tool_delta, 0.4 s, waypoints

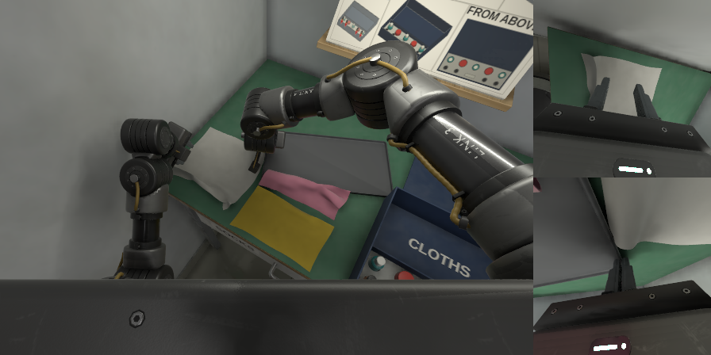R 3 628 506, 8 79 61, -99 0 13, 3. L -234 579 416, 3 89 45, 48 -41 78, 43. Base. Head 0 60. Camera 647, 0 87 50, 100 0 0

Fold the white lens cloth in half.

R493498502501500502497 L500500500 B500500500 E501500
